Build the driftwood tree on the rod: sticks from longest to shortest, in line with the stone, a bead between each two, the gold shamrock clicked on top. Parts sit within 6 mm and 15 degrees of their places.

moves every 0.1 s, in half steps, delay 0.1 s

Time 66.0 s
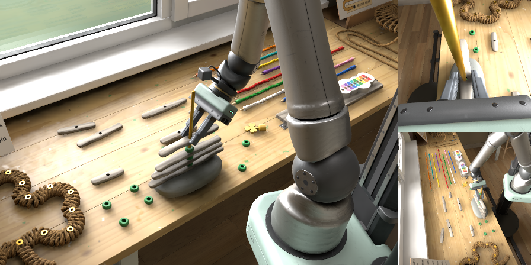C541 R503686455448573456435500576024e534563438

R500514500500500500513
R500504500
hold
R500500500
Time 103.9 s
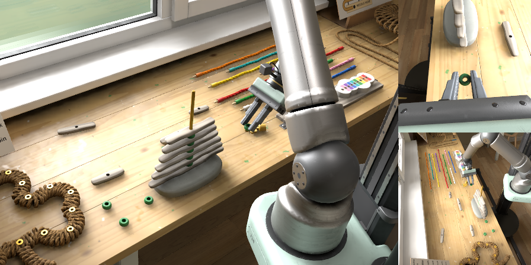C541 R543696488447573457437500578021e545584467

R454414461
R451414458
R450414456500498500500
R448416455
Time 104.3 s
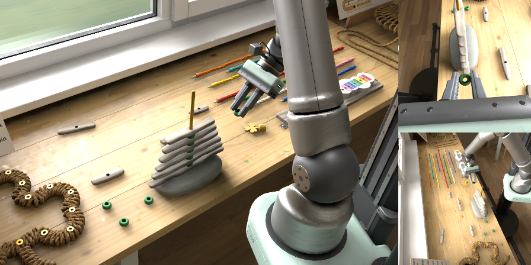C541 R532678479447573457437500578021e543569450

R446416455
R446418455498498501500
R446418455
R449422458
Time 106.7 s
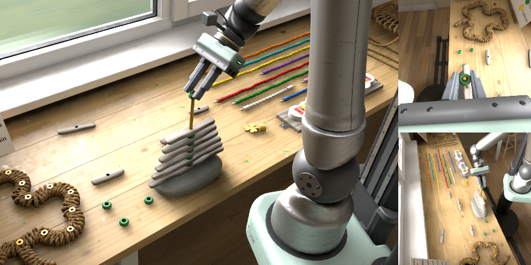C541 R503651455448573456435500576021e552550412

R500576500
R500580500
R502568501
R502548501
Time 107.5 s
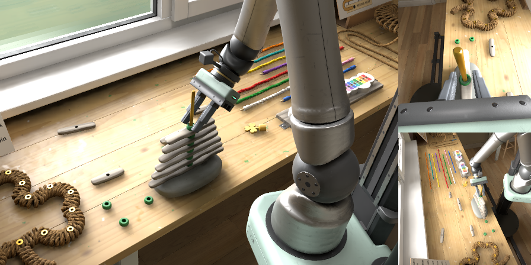C541 R503673455448573456435500576032e539557427

hold
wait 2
R510486509500500500505
R521472522
R529470539
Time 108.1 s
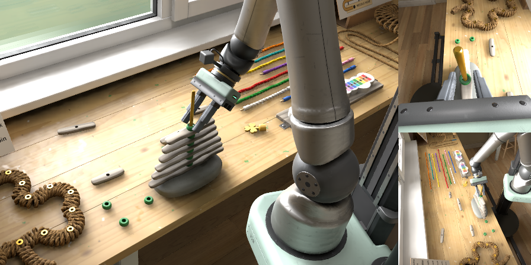C541 R504672456448573456435500576037e540557427

R526476557500498500500
R511494575
R496514588
R485540589
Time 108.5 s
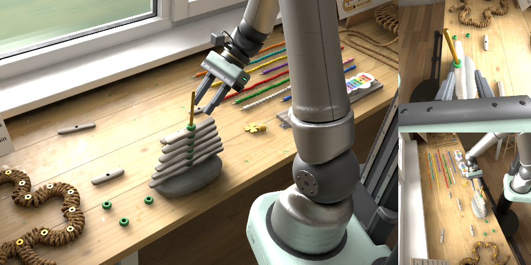C541 R509667470448573456435500576037e538561435

R482562584e467562584
R480578575500502500500
R479586565
R479590556502504501500
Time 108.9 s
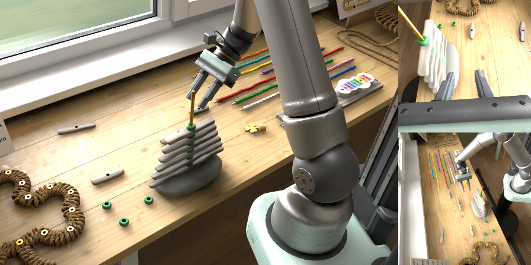C541 R506679486449573455435501576037e532572449

R480590553
R482582543
R487568532502504501500
R493538517
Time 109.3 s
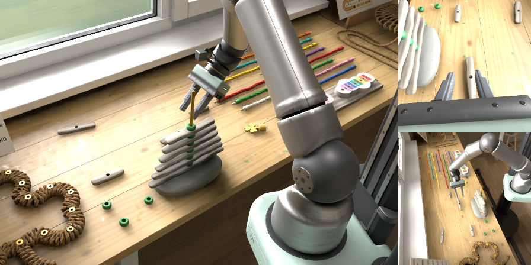C541 R502698498448573456436501577037e527588463

hold
R498500499500500500500
hold
hold
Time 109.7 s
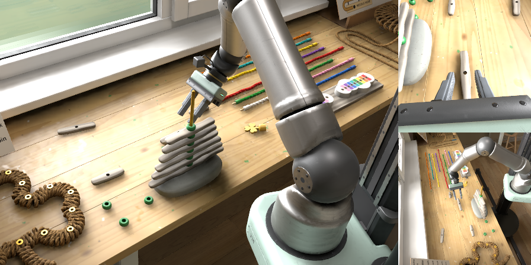C541 R501703500447573457437500578037e527592466

R492522492
R482546483
R480548482
R485536488
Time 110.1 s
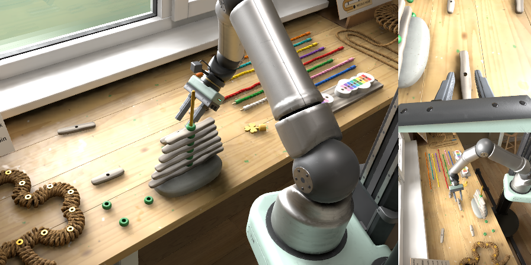C541 R499708498447573457437500578037e525595467

R490526491
R493514494
R499506498
hold
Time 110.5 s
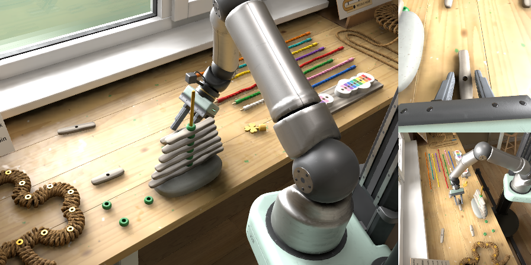C541 R496714496447573457437500578037e524598468

hold
R500500500500500500463
hold
hold
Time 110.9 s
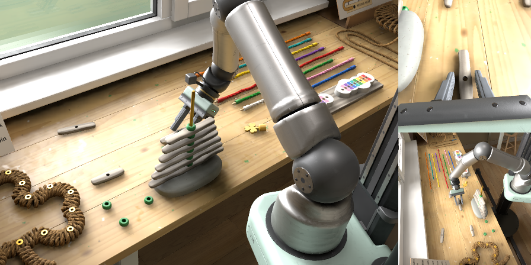C541 R496714496447573457437500578035e524598468

hold
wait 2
R507482506
R515460512
R518442503
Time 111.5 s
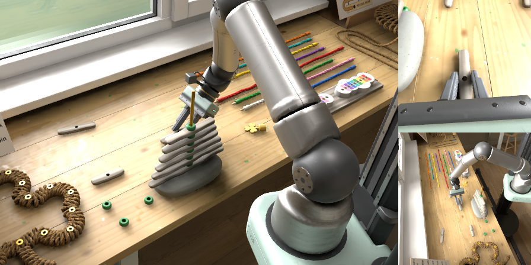C541 R496713496447573457437500578024e524597467

R511430488
R507418473
R505410464500498500500
R503406457
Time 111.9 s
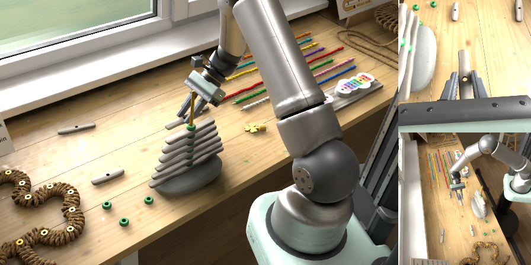C541 R499698494447573457437500578024e527586461

R502404453
R501404451
R499404448
R500404446
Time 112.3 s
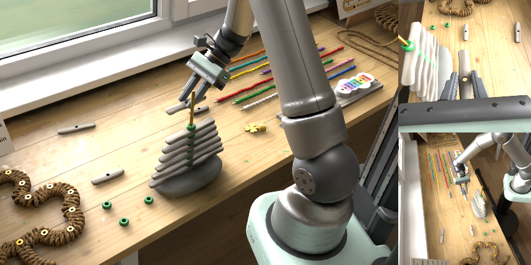C541 R500677484447573457437500577024e532569445

R500404446498498499500
R497406448
R497412450500498500500
R497424456
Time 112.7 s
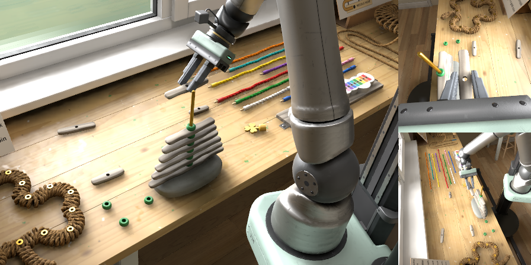C541 R499656472448573457436500577024e541557427

R497442464
R499468481
R500488494
hold
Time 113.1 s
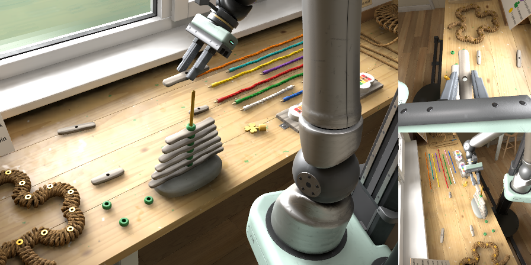C541 R499643465448574457436500577024e549551416

hold
R510502478
R519504458
R520502454
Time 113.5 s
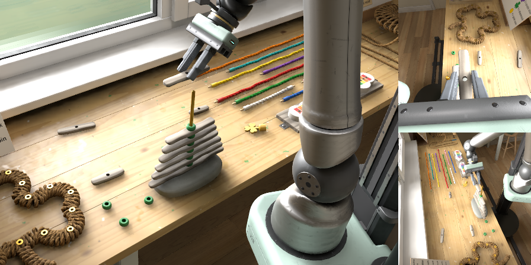C541 R500643463448573456436500577024e550551415

R515504467
R509506482
R504508493
R500510500
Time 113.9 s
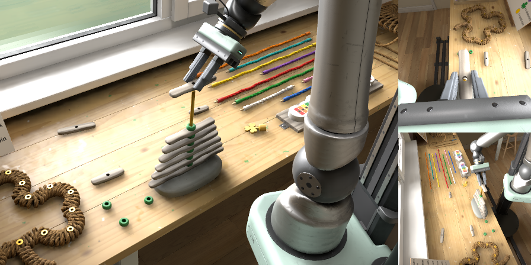C541 R503644455448573456436500577024e555549410

R500514500
R500522500
R500532500
R500546500
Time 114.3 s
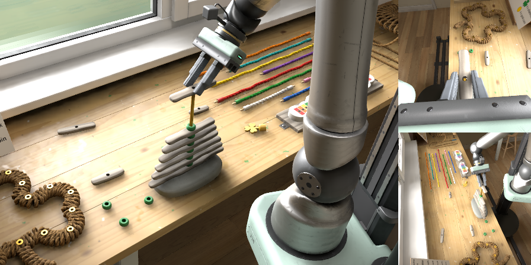C541 R503648455448573456436500577024e553550412

R500558500
R500566500
R500570500500500500500
R500560500
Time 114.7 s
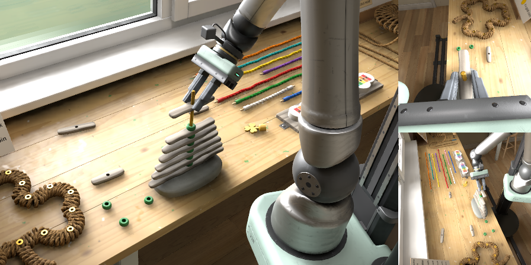C541 R503659455448573456436500576024e547552418

R502544501
R502524501
R500512500500500500513
hold
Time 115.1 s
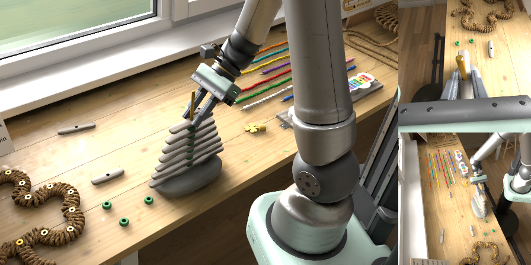C541 R503669455448573456436500577024e541556425

hold
hold
hold
hold
R510486509
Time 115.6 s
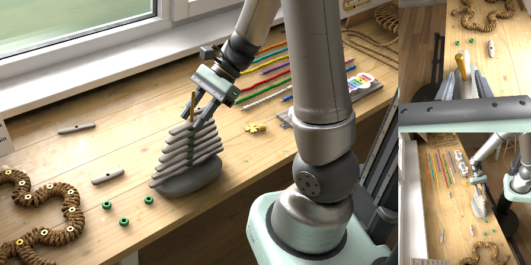C541 R503670455448573456435500576037e541556425

R521472522500498500500
R519468538502492499500
R506472549502486499495
R481482549501480498500
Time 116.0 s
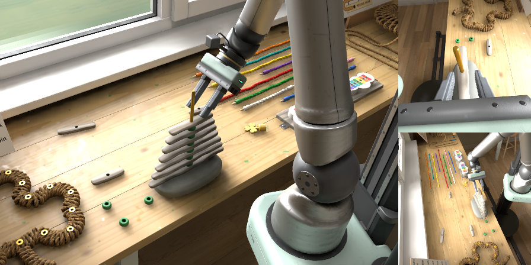C541 R507664461450574455432500574037e543555425

R456496542501474496500
R434518522503470497500
R424536497504470499500
R422550475502470499500
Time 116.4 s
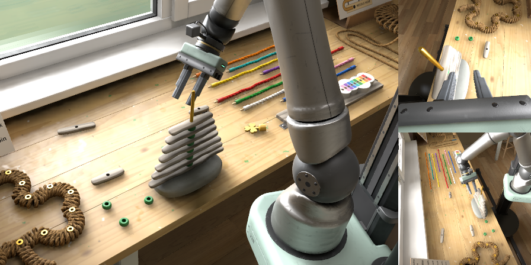C541 R496665468462575447419500558032e534561432

R425558462502468499500
R430564453500468500500
R436564446499470502500
R441562441499470502500
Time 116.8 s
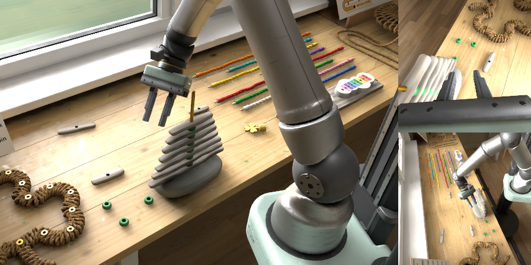C541 R480678459476576439407501537032e521569436

R445560436498470501500
R446558436498474501500
R448556437498476501500
R452552440498478501500
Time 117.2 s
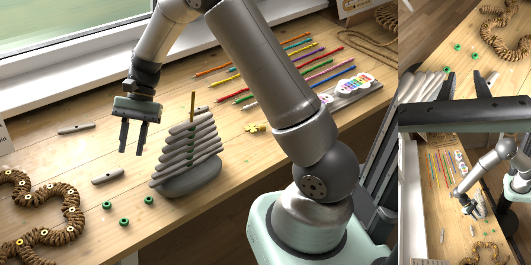C541 R467692445489575434401500516032e509578436

R457548445498482499500
R463540451498488499500
R469532459498492501500
R483518477
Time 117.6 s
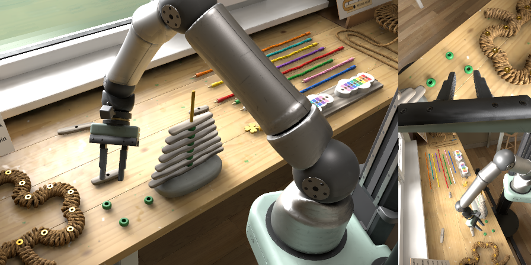C541 R458701434498573432400501504032e499586434

R493506494500498500500
hold
hold
R501522488
